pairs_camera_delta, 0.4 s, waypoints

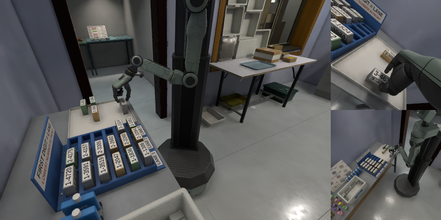R -278 -68 1030, -2 85 52, -89 22 -40, 21, tips 19 28 148, 20 85 150, 8 52 89, -13 49 80. Base. Camera 587, -1 -84 -54

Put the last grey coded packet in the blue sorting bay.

position x=+0 y=+14 z=+9 rotation rx=+0.0 ry=+0.0 rz=+0.1 thumb thumb_x=+0 thumb_y=+0 thumb_z=+0 index index_x=+0 index_y=+0 index_z=+0 middle middle_x=+0 middle_y=+0 middle_z=+0 ring ring_x=+0 ring_y=+0 ring_z=+0 | base forward=+0 left=+0 turn_left=+0.0
